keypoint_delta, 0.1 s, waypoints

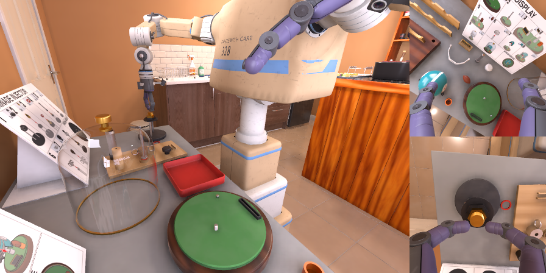R -254 229 848, 0 100 0, 51 0 -86, 21, tips 0 -19 130, 0 18 131. L 112 25 157, -46 83 -31, -85 -33 41, 126, tips 0 75 146, 0 -74 147. Base. Camera 1139, 0 39 92, 100 -1 0

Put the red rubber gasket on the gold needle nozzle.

R504494491497500517503501483t500491501i500510500 L500500501500499500499499500 B500501500
